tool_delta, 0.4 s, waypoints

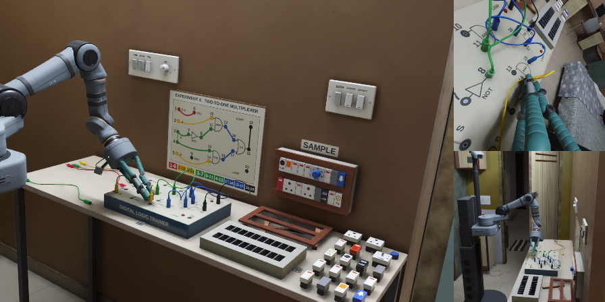R -212 602 1487, 63 66 -42, 52 -75 -40, 13. Base. Camera 682, 2 28 96, 100 -7 0

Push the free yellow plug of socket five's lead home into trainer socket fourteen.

R500496504522498499487 B500500500
